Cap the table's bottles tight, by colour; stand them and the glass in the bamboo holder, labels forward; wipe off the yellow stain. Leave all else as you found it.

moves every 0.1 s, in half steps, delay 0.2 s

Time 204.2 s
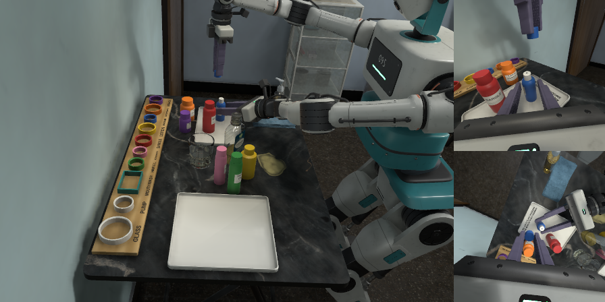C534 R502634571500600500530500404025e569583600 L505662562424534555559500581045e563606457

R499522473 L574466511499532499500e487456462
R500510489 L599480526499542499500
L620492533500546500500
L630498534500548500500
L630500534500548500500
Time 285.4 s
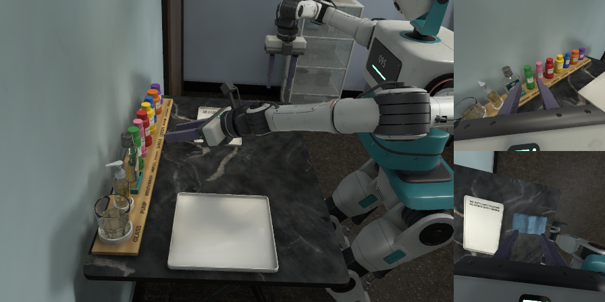C534 R556639565500600500600500507060e596587627 L473631467421545542547500588044e577569393

hold
hold
hold
hold
hold
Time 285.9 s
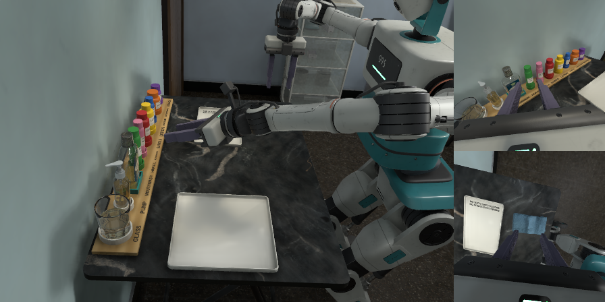C534 R556639565500600500600500507060e596587626 L473631467421545542547500588044e577569393

hold
hold
hold
hold
hold
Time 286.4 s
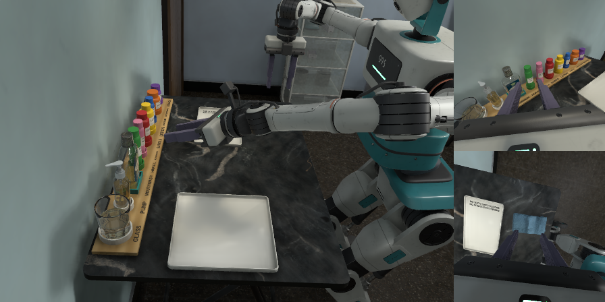C534 R556639565500600500600500507060e596587626 L473631467421545542547500588044e577569393

done
